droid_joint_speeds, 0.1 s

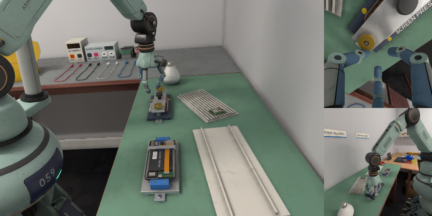R joints -60 37 98 -10 42 -139, 243 455 54, 0 0 -100, -89 -45 0, 40, tips 0 -26 146, 25 15 146, -25 15 146. Torso joints 275. Base. Camera 531 -441 430, -24 86 -45, 97 23 -8

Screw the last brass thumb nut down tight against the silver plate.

[0.15, 0.02, -0.08, 0.03, 0.04, -0.17, 0.70, 0.000, 0.000, 0.000, 0.000, 0.000, 0.000, 0.000, 0.000, 0.000, 0.000, 0.000, 0.000, 0.00]
